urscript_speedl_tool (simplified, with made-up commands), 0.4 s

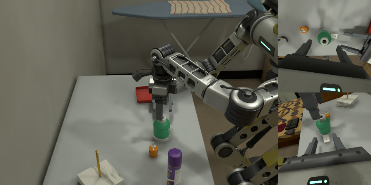R 67 699 956, -7 47 -88, -100 0 8, 50. L 59 639 870, 0 100 0, 24 0 97, 83. Base. Camera 769, -2 55 84, 100 3 0

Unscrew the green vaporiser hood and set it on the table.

right: speedl(in_tool([0.000, 0.000, 0.000, 0.00, 0.00, 0.00]), a=5)
right: rq_move(139)
left: speedl(in_tool([0.000, 0.001, 0.021, 0.00, -0.02, 0.06]), a=5)
left: rq_move(63)
set_base([0.000, 0.000, 0.000])
